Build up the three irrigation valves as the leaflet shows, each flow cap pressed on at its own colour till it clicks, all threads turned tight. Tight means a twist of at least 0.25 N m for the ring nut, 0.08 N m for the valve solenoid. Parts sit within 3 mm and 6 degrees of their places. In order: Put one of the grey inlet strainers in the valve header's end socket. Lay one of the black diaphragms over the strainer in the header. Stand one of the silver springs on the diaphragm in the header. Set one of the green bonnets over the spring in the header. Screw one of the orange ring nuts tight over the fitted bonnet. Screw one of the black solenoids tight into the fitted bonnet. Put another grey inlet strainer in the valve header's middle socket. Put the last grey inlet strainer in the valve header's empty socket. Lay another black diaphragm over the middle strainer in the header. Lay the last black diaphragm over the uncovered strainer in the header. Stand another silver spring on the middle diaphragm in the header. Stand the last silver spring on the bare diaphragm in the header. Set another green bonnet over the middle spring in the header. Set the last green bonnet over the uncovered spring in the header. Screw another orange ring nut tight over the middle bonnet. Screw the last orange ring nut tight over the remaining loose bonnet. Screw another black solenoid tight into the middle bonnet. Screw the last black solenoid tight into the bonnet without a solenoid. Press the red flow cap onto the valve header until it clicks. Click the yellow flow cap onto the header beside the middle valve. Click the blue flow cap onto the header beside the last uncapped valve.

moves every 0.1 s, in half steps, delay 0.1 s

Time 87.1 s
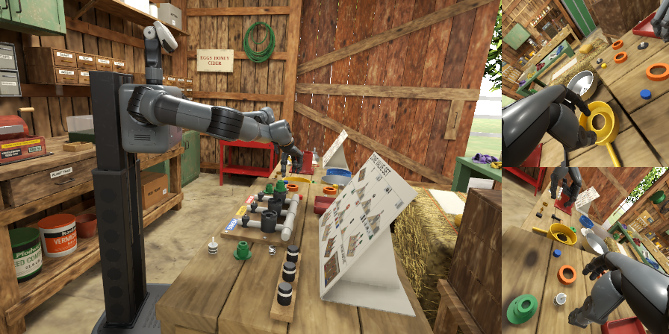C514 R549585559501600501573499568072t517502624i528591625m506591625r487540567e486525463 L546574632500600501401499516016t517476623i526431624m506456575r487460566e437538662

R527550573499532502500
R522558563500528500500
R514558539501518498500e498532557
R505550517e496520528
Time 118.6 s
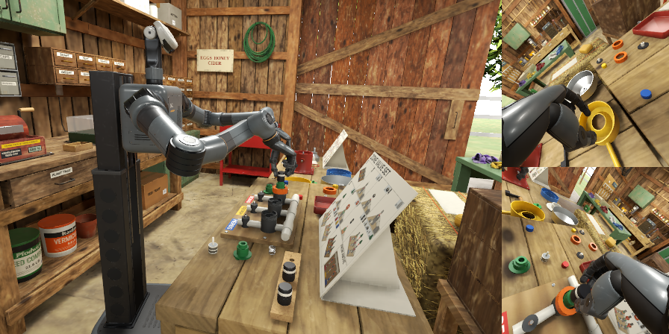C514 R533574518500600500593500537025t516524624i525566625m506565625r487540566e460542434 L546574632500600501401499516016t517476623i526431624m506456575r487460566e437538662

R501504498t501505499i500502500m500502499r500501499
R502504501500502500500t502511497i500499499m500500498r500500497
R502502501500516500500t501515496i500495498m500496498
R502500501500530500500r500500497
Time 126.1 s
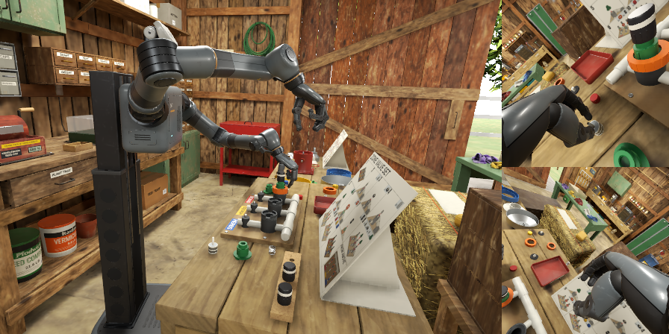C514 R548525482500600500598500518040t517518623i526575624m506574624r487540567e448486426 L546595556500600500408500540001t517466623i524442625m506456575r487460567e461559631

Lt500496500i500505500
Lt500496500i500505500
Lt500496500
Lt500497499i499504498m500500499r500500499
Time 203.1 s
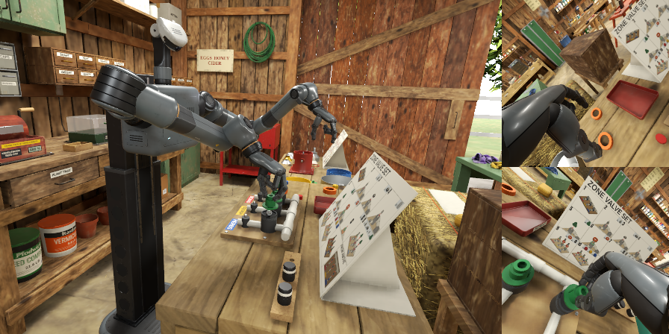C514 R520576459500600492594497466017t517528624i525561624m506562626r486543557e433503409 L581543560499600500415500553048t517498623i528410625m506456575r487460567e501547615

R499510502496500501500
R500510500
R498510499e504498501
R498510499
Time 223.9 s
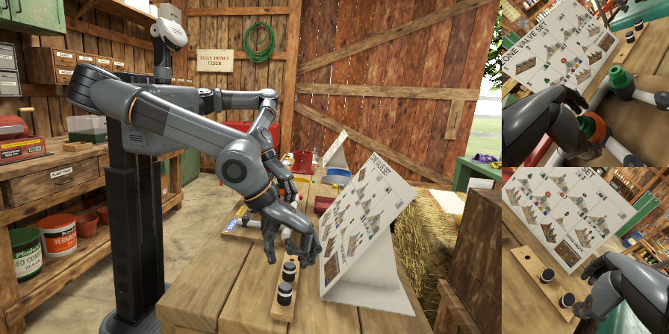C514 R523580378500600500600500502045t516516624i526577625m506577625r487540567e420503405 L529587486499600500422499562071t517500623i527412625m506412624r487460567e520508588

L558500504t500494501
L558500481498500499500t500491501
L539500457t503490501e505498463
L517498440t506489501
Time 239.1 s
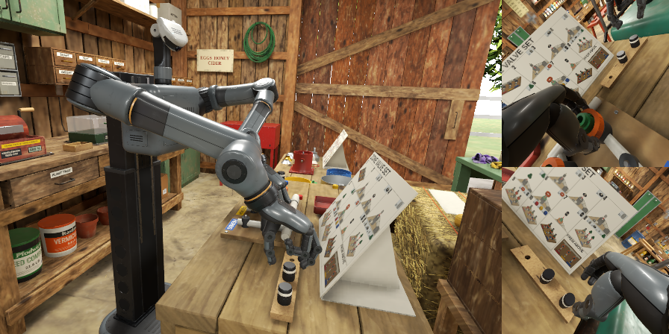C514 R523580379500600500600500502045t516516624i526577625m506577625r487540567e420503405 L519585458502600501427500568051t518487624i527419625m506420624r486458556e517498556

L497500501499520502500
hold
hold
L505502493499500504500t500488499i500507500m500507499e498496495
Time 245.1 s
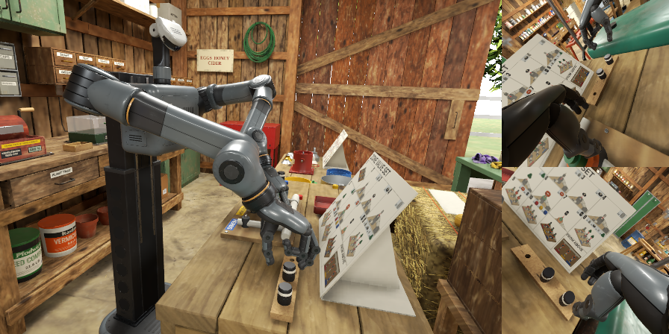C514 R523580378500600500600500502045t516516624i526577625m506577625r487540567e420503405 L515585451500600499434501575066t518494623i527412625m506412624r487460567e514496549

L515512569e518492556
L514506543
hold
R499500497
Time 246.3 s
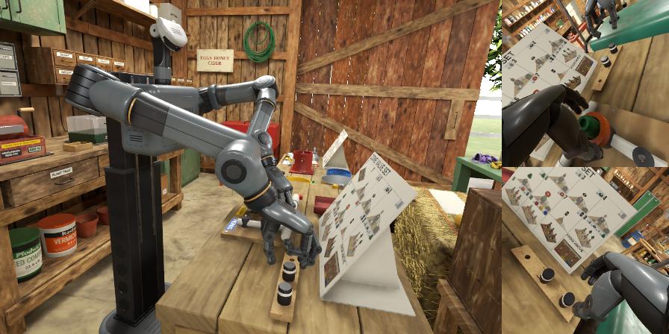C514 R523580378500600500600500502045t516516624i526577625m506577625r487540567e420503405 L525587457499600500434499575073t517502623i527412625m506412624r487460567e517496557

L553498477t500491501e495502483
L535484479t502490501
L515472495t504490501
L483484524t504492500
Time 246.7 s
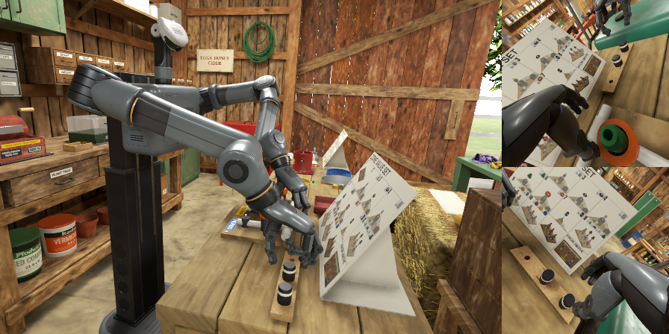C514 R524580378500600500600500502045t516516624i526577625m506577625r487540567e420503405 L533584455499600500434499575064t516493624i527412625m506412624r487460567e516495556

L455504543t502499500
L435514525t500503500e503502510
L429512496t500505500e495500483
L454506485t499504500
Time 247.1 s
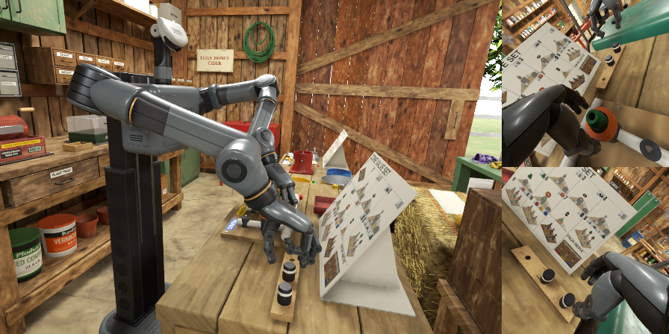C514 R523580379500600500600500502045t516516624i526577625m506577625r487540567e420503405 L520585459500600500434500575064t517493624i527412625m506412624r487460567e517495558

L484502492
Lt500501500
hold
hold
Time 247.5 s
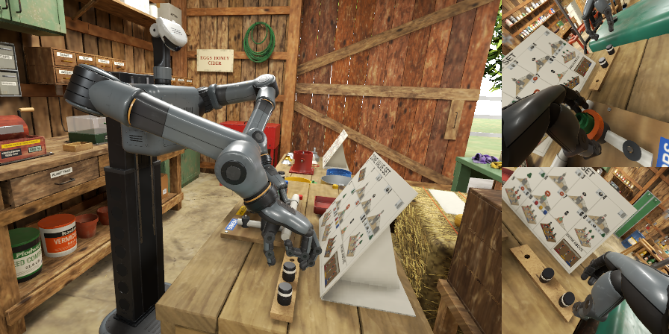C514 R523580378500600500600500502045t516516624i526577625m506577625r487540567e420503405 L518586458500600500434500575066t517495624i527412625m506412624r487460567e516495557

hold
L499500496
hold
hold
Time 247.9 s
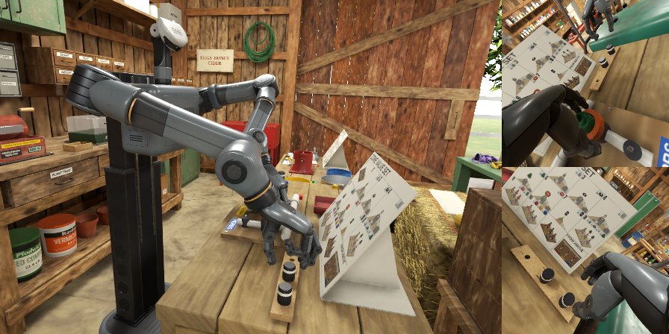C514 R523580378500600500600500502045t516516624i526577625m506577625r487540567e420503405 L518586458500600500434500575066t517495624i527412625m506412624r487460567e516495557

hold
Le507516511
L498502499e516550525
Le518572528
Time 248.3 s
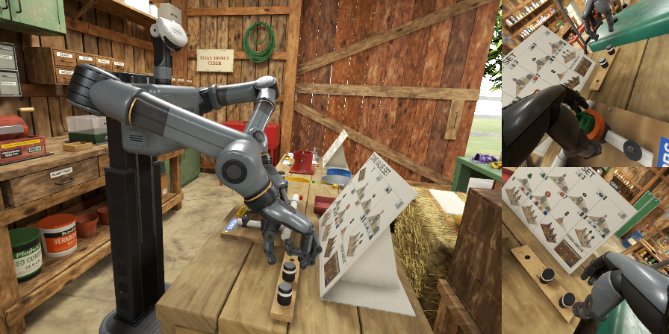C514 R523580378500600500600500502045t516516624i526577625m506577625r487540567e420503405 L518586458500600500434500575066t517495624i527412625m506412624r487460567e518500559

Le513582528
L500500500e508582526
Le502582524
L498500499e496584518
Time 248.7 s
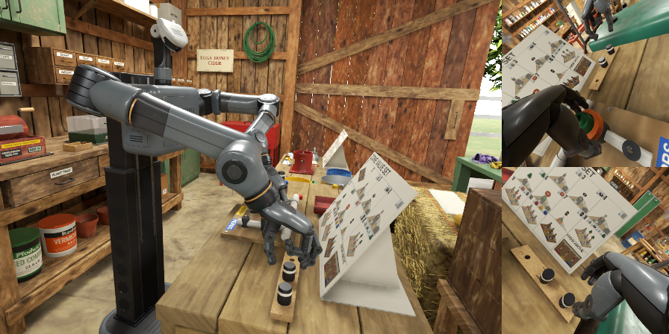C514 R523580378500600500600500502045t516516624i526577625m506577625r487540567e420503405 L518585458499600500433500575066t517495624i527412625m506412624r487460567e520518565

Le489586517
L498502499e483588513
L496500499501502498500e476586506
Le471584504
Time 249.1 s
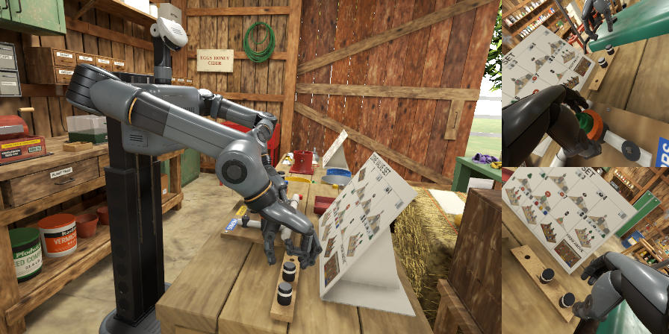C514 R523580378500600500600500502045t516516624i526577625m506577625r487540567e420503405 L518585458500600500434500575066t517495624i527412625m506412624r487460567e516537568

Le464582500
Lt500495500i500505500m500506501e469562497
L498502499t500490500i499511500m500511501
Lt500489500i499511500m500511500
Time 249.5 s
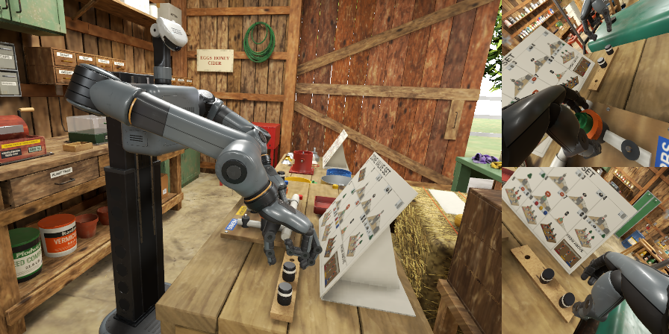C514 R523580378500600500600500502045t516516624i526577625m506577625r487540567e420503405 L519586458500600500434500575058t517491624i527417625m506416625r487460567e510550567

L498504499t499500500i500499500m500500499
Lt500495500i500500499m500502499r500500498
L497504501t501485498i500504499m500506498r500500497
L499504502499508502500t501479497i499509499m500510498
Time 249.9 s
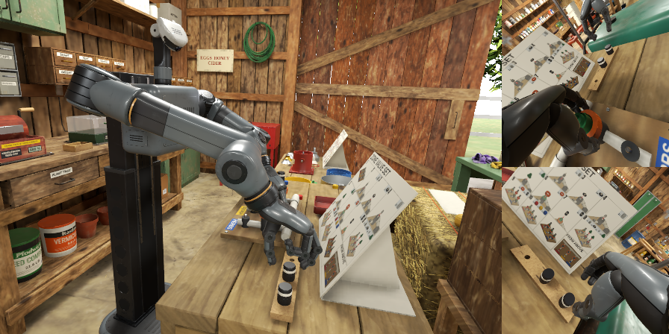C514 R523580378500600500600500502045t516516624i526577625m506577625r487540567e420503405 L518586458500600500434500575053t517487624i527418624m506417624r487459565e510550567

L500502500499522502500t501482497m500510498r500500497
L500502500500542500500t501478496i499514499m500516498r500500497
L500502500500562500500
L500502500499574502500t500477496r500500497
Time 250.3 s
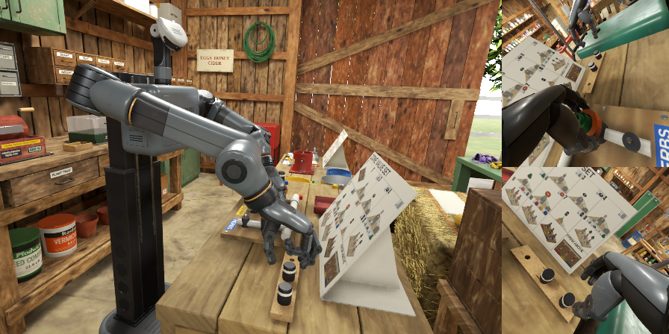C514 R523580378500600500600500502045t516516624i526577625m506577625r487540567e420503405 L518586458500600500460500591050t518486624i527420624m506419624r487459562e513547571

L501502503499578502500i499511499
L502500501499564502500
L500500500500540500500t496476495m500513497r500499497
L500500500500500500500t493476495
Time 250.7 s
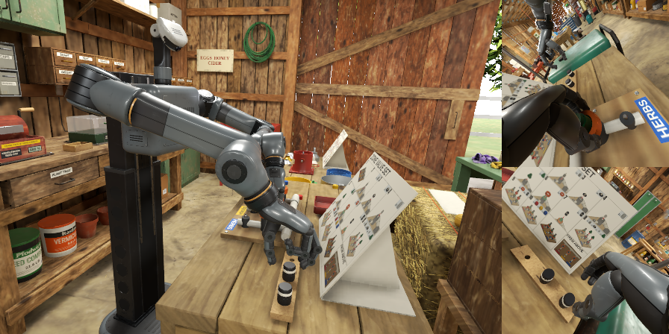C514 R523580378500600500600500502045t516516624i526577625m506577625r487540567e420503405 L518586458500600500504500600048t522486624i526423625m506420625r487459559e515541572

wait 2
Lt495477495i500507499r500499499
hold
Lt496478496i500507499
R501516498 Lt497489499i500503500m500506499
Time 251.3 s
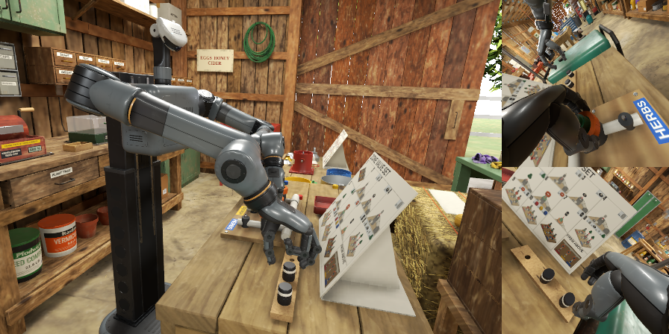C514 R523580378500600500600500502045t516516624i526577625m506577625r487540567e420503405 L517586458499600500498500600048t519486624i526423625m506419625r486458556e515541573

R501540496 L506502500t501500500i500499500m500500501r500501501
R501554496 Lt500501500m500499500
R503556499 L506498500t500501500i500498500m500498500
R500540500 L504482499t499502500i500498500m500498499
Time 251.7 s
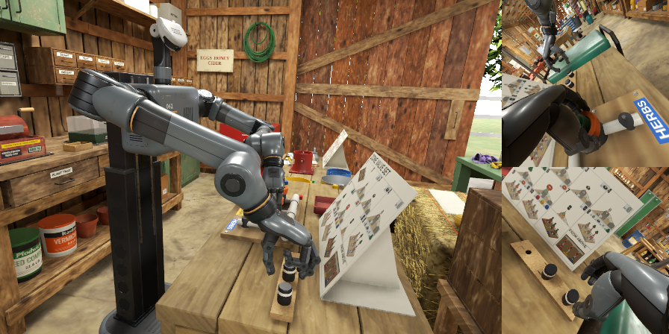C514 R523589378500600500600500502045t516516624i526577625m506577625r487540567e423508405 L518587458500600500498500600052t520488624i526422625m506418625r487458557e515541573

R499518502 L504460499t499503500i500497500m500497500
L505434504500496500500t498508500i501489500m500492500r500501504
L506414513500492500500t498508500i501490500m500494500r500501505
L520416533500486500500t498505500r500501506
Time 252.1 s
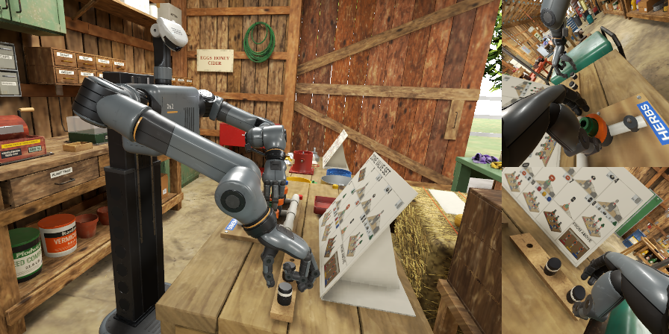C514 R523592378500600500600500503045t516516624i526577625m506577625r487540567e423509405 L519576459500600500496500600063t519493624i527414625m506412625r487459559e517536574

L539438561502480501500i500498500r500500505
L551464582502478501500t499500500r500500504
L556482591500478500500r500500503
L558494593500478500500
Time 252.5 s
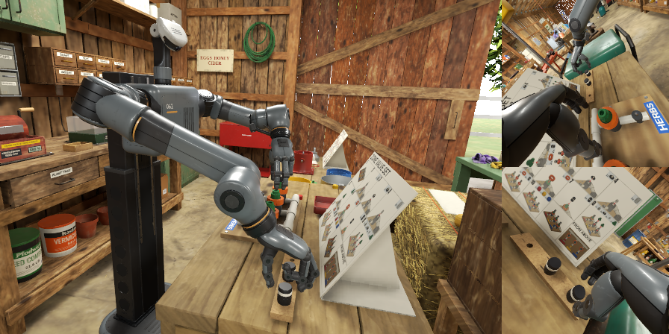C514 R523592378500600500600500502045t516516624i526577625m506577625r487540567e423509405 L527564473500600500482500598070t517497624i528410625m506410625r487460565e517532589

L556498593502478501500e484486584
L554500592502478501500e481478580
L556500593502476501500e476482577
L558500593500476500500e472484571
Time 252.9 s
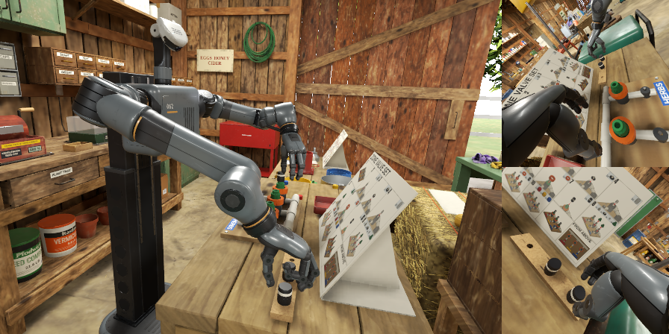C514 R523592378500600500600500502045t516516624i526577625m506577625r487540567e423509405 L540563494500600500465500594070t517497624i527410625m506410625r487460567e513529607

L558500591500478500500
L558500593502478501500
L556500593502478501500
L556498591502478501500
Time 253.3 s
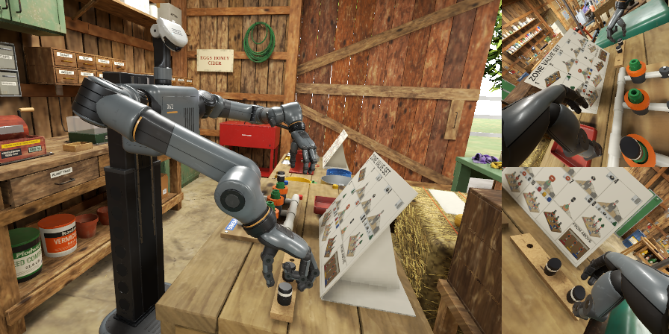C514 R523592378500600500600500502045t516516624i526577625m506577625r487540567e423509405 L553563515500600500449500586070t517497624i527410625m506410625r487460567e506524621

L556498591501478498500
L556500593501478498500
L558500593502478501500
L558500593502476501500
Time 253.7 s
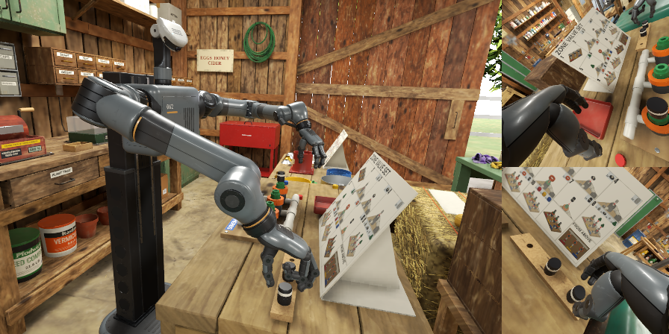C514 R523592378500600500600500502045t516516624i526577625m506577625r487540567e423509405 L565563535500600500435500576070t517497624i527410625m506410625r487460567e498519630

L556500593500476500500e473468526
L556500593501478498500
L556504593501478498500
L555516590500478500500
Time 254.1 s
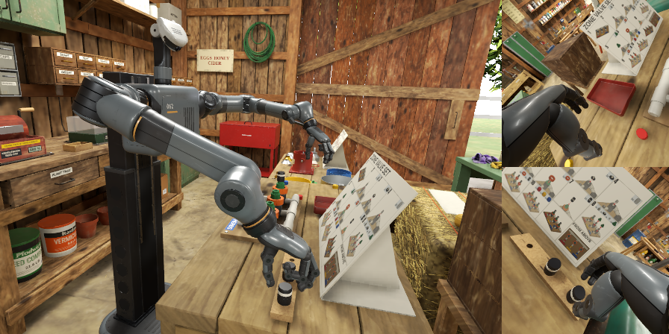C514 R523592378500600500600500502045t516516624i526577625m506577625r487540567e423509405 L577563556500600500423500564070t517497624i527410625m506410625r487460567e493513635

L550530584502480501500
L537544562503486499500
L519550530
L507538511
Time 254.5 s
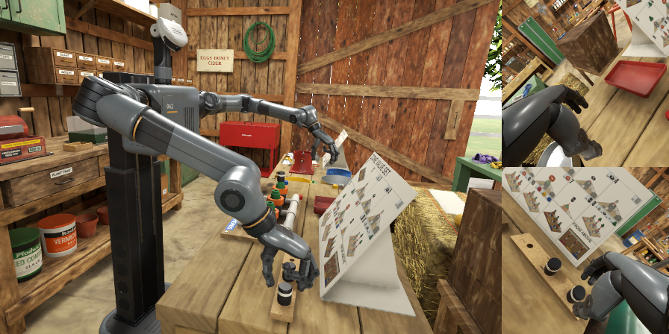C514 R523592378500600500600500502045t516516624i526577625m506577625r487540567e423509405 L587571572500600500415500553070t517497624i527410625m506410625r487460567e492515635

hold
hold
hold
hold
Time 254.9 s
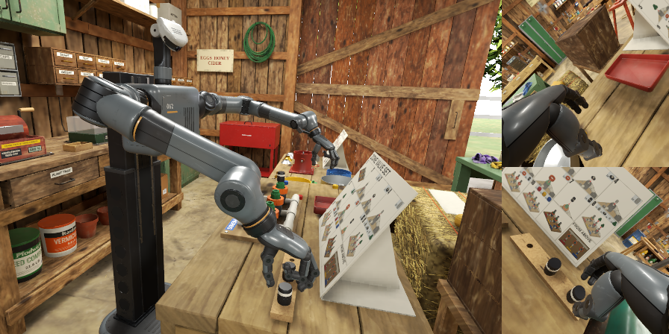C514 R523592378500600500600500502045t516516624i526577625m506577625r487540567e423509405 L588574572500600500415500553070t517497624i527410625m506410625r487460567e492516635

R501512503t500504500i500497500m500497500
R503522503t500506500i500495500m500495500
R503526503m500495500
R502522501t500505500i500495500m500495500
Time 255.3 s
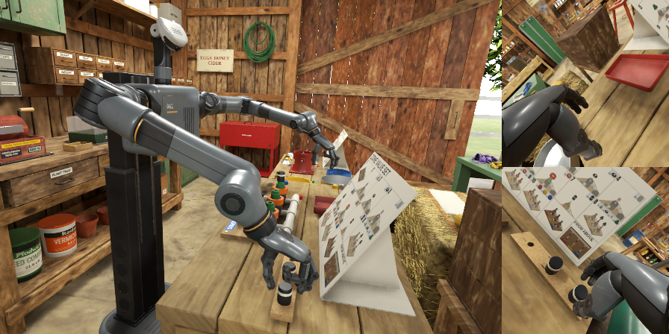C514 R524596378500600500600500502036t517521624i526573625m506573625r487540567e424511406 L588574572500600500415500553070t517497624i527410625m506410625r487460567e492516635

R500512500t500504500i500495500m500495500
Rt500504500i500495500m500495500
Rt500505500i500495500m500495500
Rt500505500i500495500m500495500
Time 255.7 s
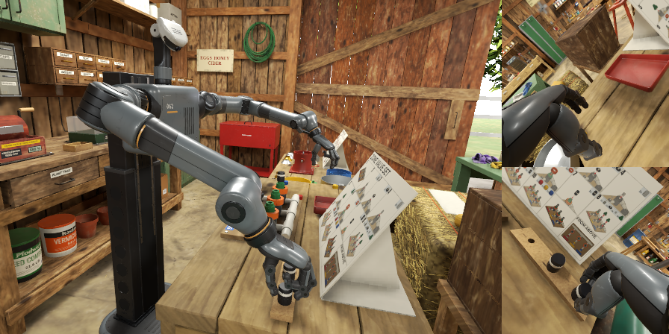C514 R524598378500600500600500502027t517524624i525568625m506568625r487540567e425511406 L587574572500600500415500553070t517497624i527410625m506410625r487460567e492516635

Rt500500499i500495500m500495500
Rt500499500i500499500m500495500
Rt501506499i500498499m500499499
Rt501513498i500497499m500498499r500500498
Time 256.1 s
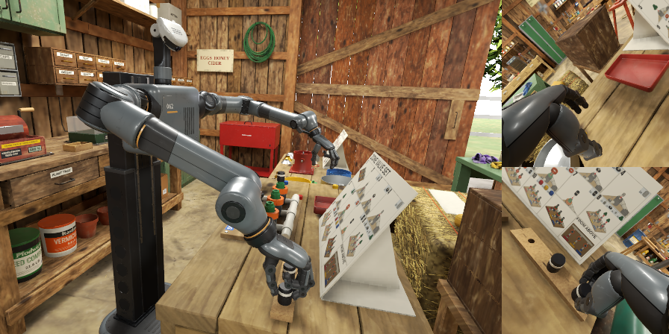C514 R524598378500600500600500502024t516523624i525565625m506563625r487540567e425511406 L588574572500600500415500553070t517497624i527410625m506410625r487460567e492516635

R500496500t502518496i500494498m500497498r500500497
R499478502t501515496m500495498
R500456506498498499500i499492498m500493497r500500497e488474498
R501442532498490499500r500500497e482466498
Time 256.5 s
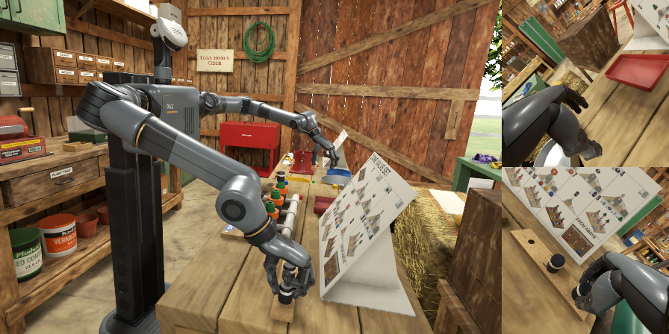C514 R524593379500600500600500503021t516528624i525566625m506565625r487540563e423509405 L588574572500600501415500553070t517497624i527410625m506410625r487460567e492516635

R501440562500480500500e477462500
R501452585500476500500r500500497
R503466597500474500500
R504474599502474501500
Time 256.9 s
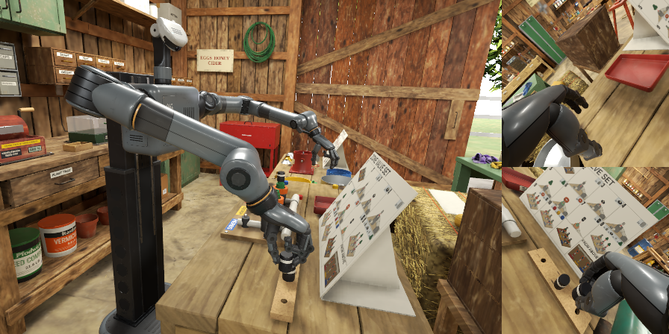C514 R524583394500600499598500517021t516527623i525565625m506565624r487540560e419502405 L587574572500600500415500553070t517497624i527410625m506410625r487460567e492516635

R504476601502472501500t502514497r500501498
R504474601500472500500e503484503
R502474601500474500500e505484504
R501476603502474501500r500501498e511488504
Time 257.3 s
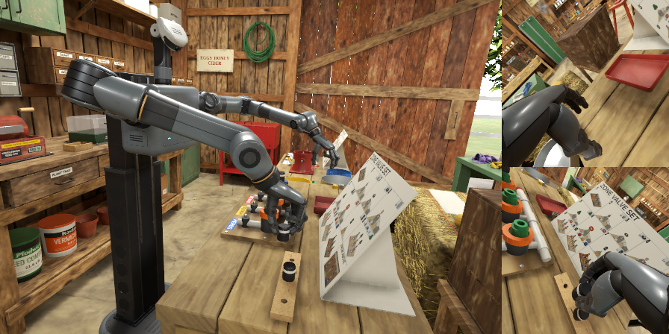C514 R525578416501600499593500538021t516527624i525565625m506564624r487541558e419499406 L588574572500600501415500553070t517497624i527410625m506410625r487460567e492516635

R504476601502474501500
R504476601500474500500
R504476601500474500500
R504476601500472500500
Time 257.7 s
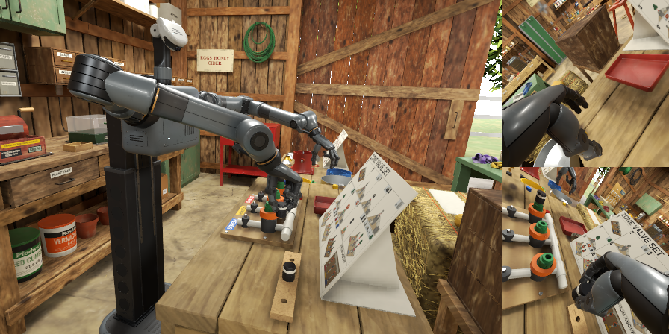C514 R525573438501600499583500555021t516527624i525565625m506564624r486542556e423497407 L588574572500600501415500553070t517497624i527410625m506410625r487460567e492516635

R503474603502472501500e536490511
R502474601502474501500
R504476599500474500500
R504478601500474500500
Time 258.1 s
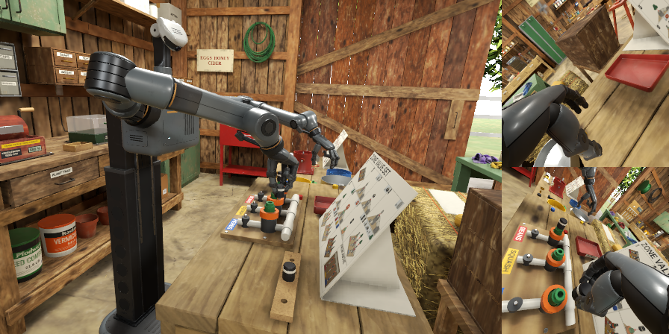C514 R526566464501600499568500573021t516527624i525565625m506564624r486542556e432496410 L588574572500600500415500553070t517497624i527410625m506410625r487460567e492516635

R502484601500474500500e551494523
R502498599500476500500
R503516591502480501500
R502530558502488501500 L500500500
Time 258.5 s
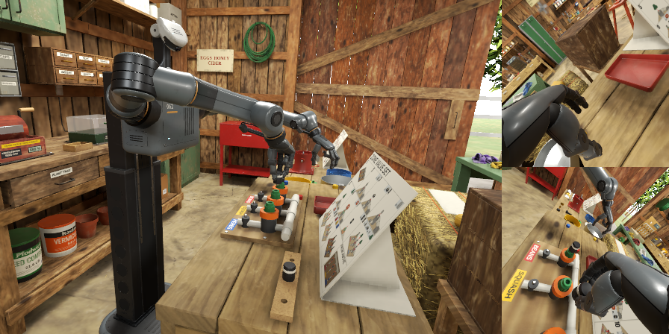C514 R526565483500600499555501583021t516527624i525565625m506564624r486542556e443497415 L587574572500600500415500553070t517497624i527410625m506410625r487460567e492516635

R500540523
R499528504
hold
hold
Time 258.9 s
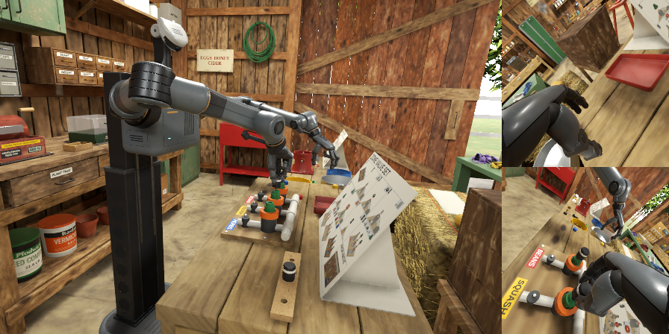C514 R526572489500600500552500585021t516527624i525565625m506564624r486542556e446499416 L588574572500600501415500553070t517497624i527410625m506410625r487460567e492516635

hold
hold
R501502498
R501504496502500501500
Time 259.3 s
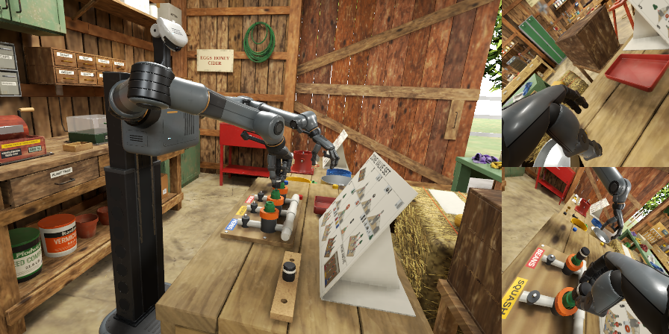C514 R526572489500600500552500585021t516527624i525565625m506564624r486542556e446499416 L588574572500600500415500553070t517497624i527410625m506410625r487460567e492516635

R501506498
R500506500
R500508500
R500510500
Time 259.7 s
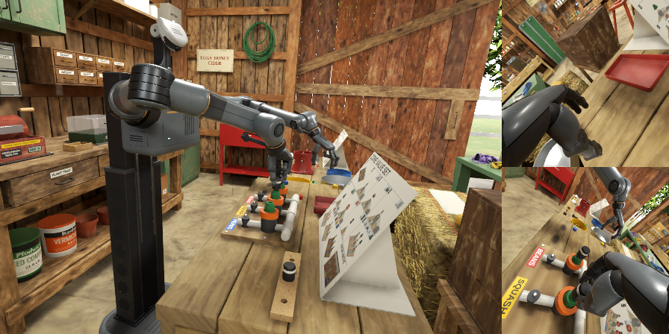C514 R526573488500600501552500585021t516526624i525564624m506563624r486542556e446500416 L588574572500600500415500553070t517497624i527410625m506410625r487460567e492516635

R500500500m500496499r500501500
hold
hold
hold
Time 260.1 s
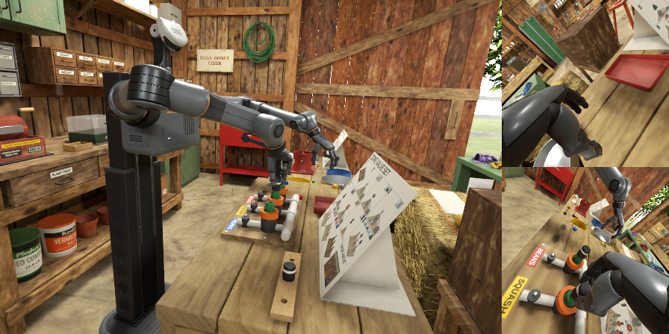C514 R526573488500600501552500585021t516526624i525564625m506563624r486543556e446501416 L588574572500600500415500553070t517497624i527410625m506410625r487460567e492516635

hold
hold
R502500501499528502500
R502500501499556502500e487484495
R500500500500566500500e485520488
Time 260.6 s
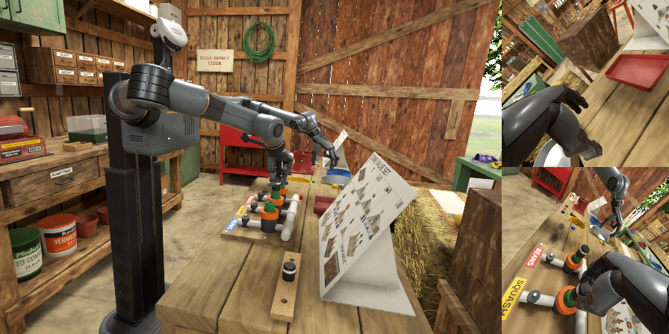C514 R526573488499600500564501577021t517526624i525564625m506563624r486543556e445498415 L587574572500600500415500553070t517497624i527410625m506410625r487460567e492516635

R500502500500576500500e485566482
R502500501500588500500e498576489
R503498499501572498500
R502498501499536497500
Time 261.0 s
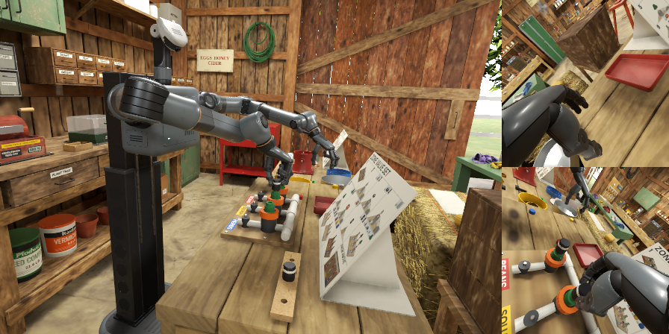C514 R526573488499600501596501528021t516526624i525564625m506564624r486543556e444511413 L587574572501600501415500553070t517497624i527410625m506410625r487460567e492516635

hold
R502498501500500500500
hold
hold
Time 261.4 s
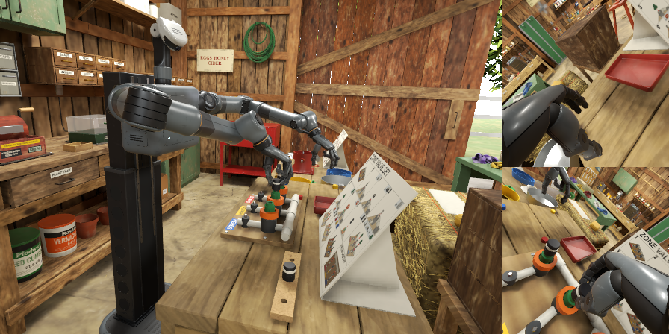C514 R526573488500600501598500520021t516526624i525564624m506563624r486543556e444512414 L587574572500600500415500553070t517497624i527410625m506410625r487460567e492516635

R512496502t501508498i500497499m500498499
R521494506497498501500t500499500i500499500m500499500
R522494516i500502500m500502500
R522496527t500503500i500504501m500504501
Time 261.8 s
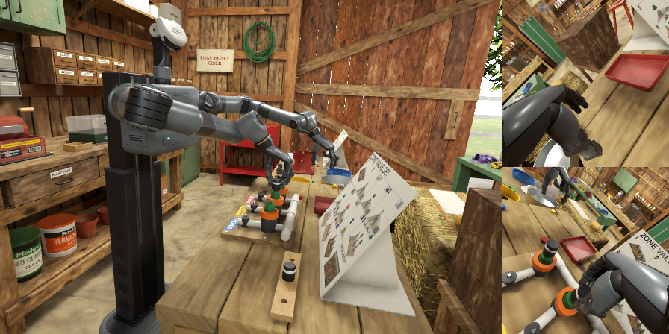C514 R528573489499600500598501520027t515519625i525562624m506562624r486543556e447512415 L587574572501600501415500553070t517497624i527410625m506410625r487460567e492516635

R526498527t501506499i500504500m500504500
R532498516t501508499i500504500m500504500
R537498498t500506498i501508500m500508500r500498504
R534500483t498506498r500497506
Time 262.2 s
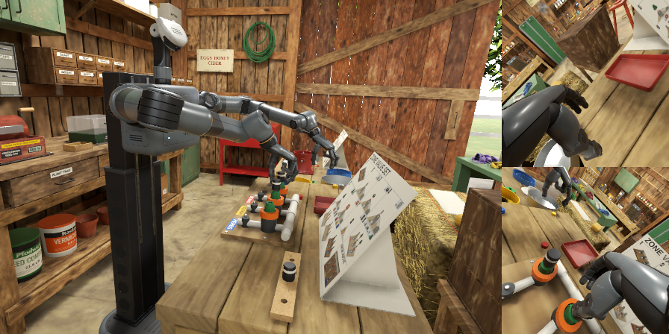C514 R533573494499600500598501520034t519517625i525567624m506567624r486543556e452513419 L587574573501600500415500553070t517497624i527410625m506410625r487460567e492516635

R524500470r500497507
R510500461t495502499r500499506 L499498496
R493500461t495498500r500500504 L498498495
R477502468500500500500
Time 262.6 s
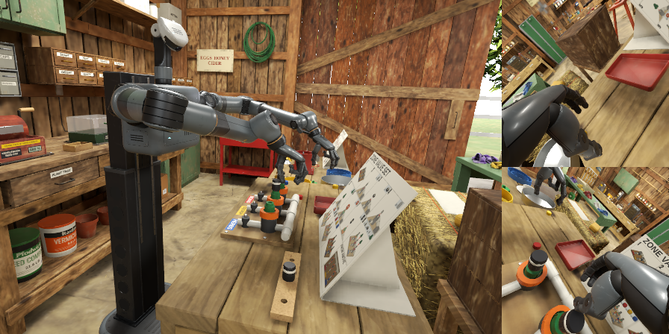C514 R538573489500600500598500520031t518526622i526574625m506573624r487540564e450512417 L588574572500600500415500553070t517497624i527410625m506410625r487460567e492516635

R468504484t497493501r500500502
R464504500t499492501r500500501e479492486 L499498502
R469502516t501492501 L499498504
R477500528t503494501
